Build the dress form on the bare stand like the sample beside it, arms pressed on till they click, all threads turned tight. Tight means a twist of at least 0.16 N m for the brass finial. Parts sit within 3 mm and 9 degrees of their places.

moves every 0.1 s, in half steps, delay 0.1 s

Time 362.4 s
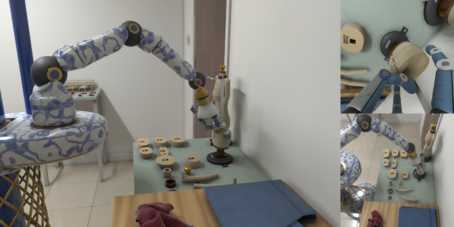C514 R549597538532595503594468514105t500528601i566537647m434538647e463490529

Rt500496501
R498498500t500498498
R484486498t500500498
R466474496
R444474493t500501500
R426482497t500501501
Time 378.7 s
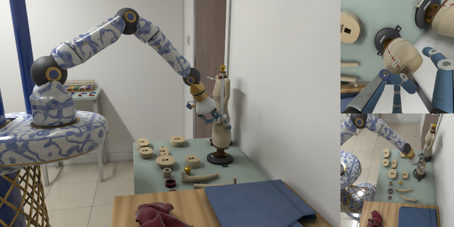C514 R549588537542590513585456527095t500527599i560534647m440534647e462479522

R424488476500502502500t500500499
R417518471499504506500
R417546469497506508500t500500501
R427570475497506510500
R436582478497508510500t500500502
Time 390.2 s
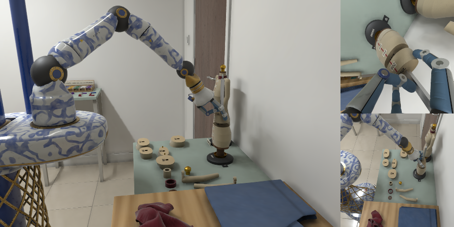C514 R552579539555583505583445510068t500528602i545520648m456520648e453476531

R500522500
R500512498
R500504498
hold
R500500500
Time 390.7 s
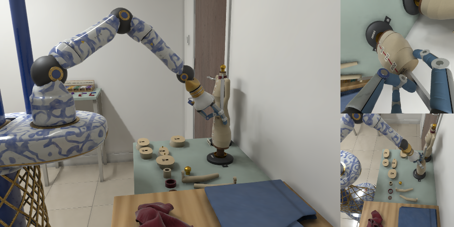C514 R552583539555583505583444510068t500528602i546520647m456520648e455478530

Ri510506500m490506500
Ri517510498m481511498
Ri520511497m480511497
Ri510508498m489508498
Ri497502500m502502500
Ri492500501m507500501
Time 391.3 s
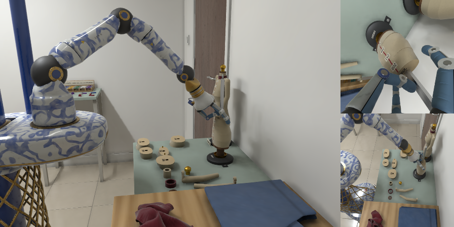C514 R552583539555583505583445510094t500528602i562530646m439530646e455478530

Rt500500499i492499501m507499501
Rt500500498
hold
hold
R482486498i499500500m501500500
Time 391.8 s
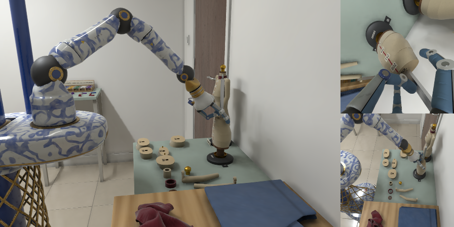C514 R552583539555583505583445510086t500528600i554531647m446531647e455478530

R462474495t500500501
R438474494t500500502
R420484494
R405500500500502504500
R394516507499504508500
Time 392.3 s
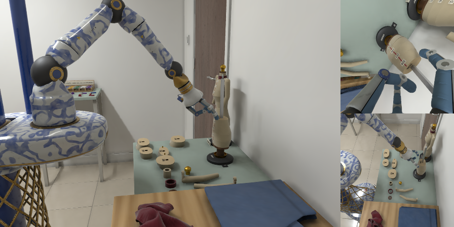C514 R537578538556583505582444510086t500528602i554531647m446531647e448468527

R393532515499508510500t500500498
R397542519499508510500t500499497
R399544522499508510500
R399544522499510510500
R398546524499510510500
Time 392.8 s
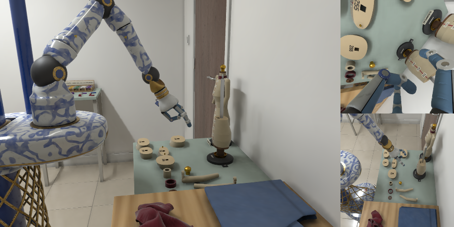C514 R510587542549587502587451504085t500528599i554531647m446531647e437463532

R398546524499508512500t500500501
R401546522500508512500
R401544522501510510500t500501502
R401544520501510510500t500501502
R403544520501508510500
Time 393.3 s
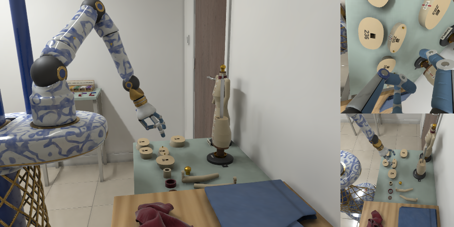C514 R483599549542591498591458497086t500528601i554531647m446531647e425467542

R415548518501506510500e485522520
R432548516501506508500t500499498e504526517
R461548509t500499497
R483544504
R498528502
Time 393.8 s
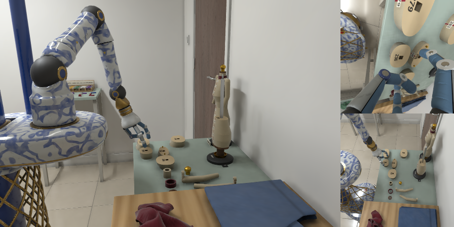C514 R465612552536593496593464492085t500528600i554531647m446531647e423473548

R500510500
hold
Rt500500501
hold
Rt500501502
R500500500t500501502
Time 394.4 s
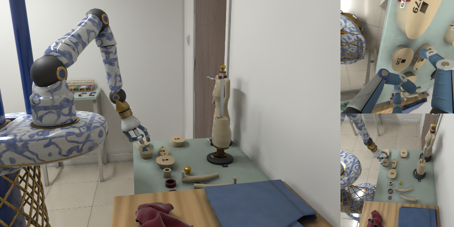C514 R465615553536593497593464492085t500528600i554531647m446531647e427476548

R502506502
R502510502
R502510502t500499498
R502510502
R500510502
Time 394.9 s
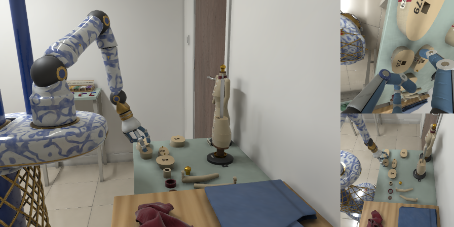C514 R465617553536593497593464492086t500528601i554531647m446531647e428478549

R500510502t500500499
R500510500
R502510500t500500501
R502512500
R500512500
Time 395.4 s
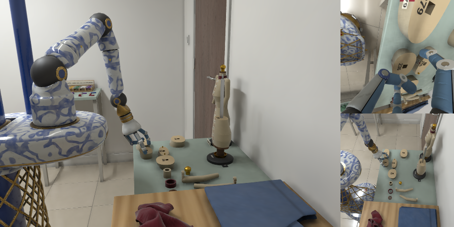C514 R466620553536593497593464492085t500528600i554531647m446531647e430480550

R500510500t500501502
R500510500
R500510500
R500510500t500499498
R500510500t500499497
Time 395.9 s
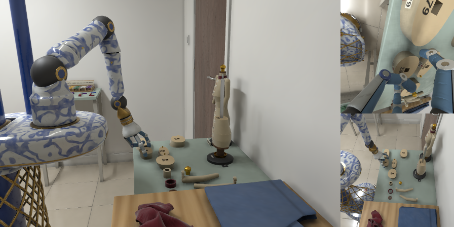C514 R466623553536593497593464492086t500529602i554531647m446531647e432483550

R500508500
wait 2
Rt500500501
hold
Rt500500501i482490500m518490500
Rt500500502i481489500m519489500
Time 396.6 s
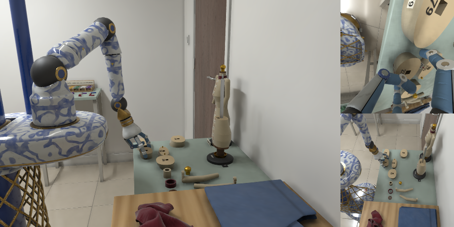C514 R466624553536593497593464492084t500528600i553531647m447531647e433484551

Rt500501502i483490500m518490500
Ri481491498m520490498
Ri480493497m520492497
Rm519494497
Ri480496497
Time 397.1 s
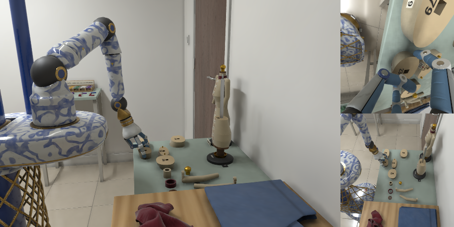C514 R466624553536593497593464492070t500529602i545521647m455522647e433484551

Rm519496498
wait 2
R498480500
R500458500
R504438499
R513428496
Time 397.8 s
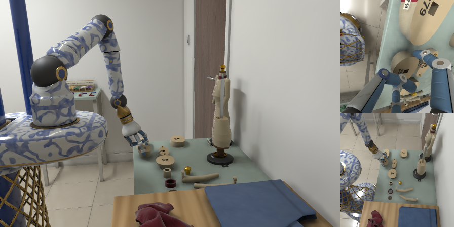C514 R466620553536593497593464492070t500529602i545521647m454521647e430481550

R531420492500502500500
R549416492e379484519
R559412493500502500500e389498520
R565410492498504500500e433496506
R570412487e470492496
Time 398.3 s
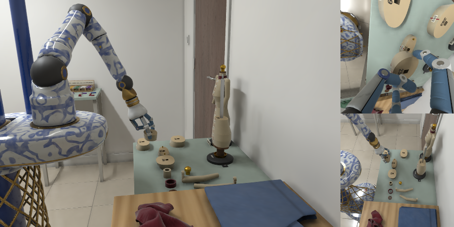C514 R473601552535594497593465491070t500529602i545521647m454521647e408471550

R572414487498504498500e489488493
R568414488e499488490
R570414489e507490491
R570414489500502500500
R570414489500504500500
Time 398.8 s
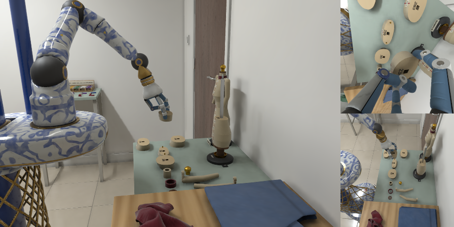C514 R493575549535594496593465489070t500529602i545521647m454521647e405467547

R568414488
R568414490498504498500
R570414491
R570414491500502500500e539500491
R570414489500502500500
